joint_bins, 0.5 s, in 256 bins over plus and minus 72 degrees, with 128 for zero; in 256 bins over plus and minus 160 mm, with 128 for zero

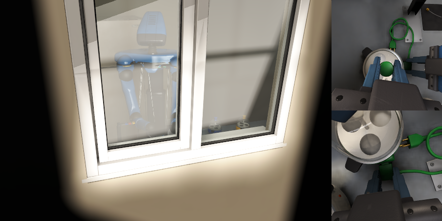R joints -33 27 79 -7 -82 17, 603 86 40, 42 11 -90, 26 -97 0, 26. L joints 3 41 70 35 -101 -70, 684 121 140, 14 -56 -82, -97 -23 -1, 26. Torso joints 606. Base. Camera 2213 364 1094, -92 -11 -39, -12 99 0

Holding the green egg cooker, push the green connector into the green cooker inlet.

128 129 127 128 127 128 4 128 128 128 128 128 128 0 128 128 128 128
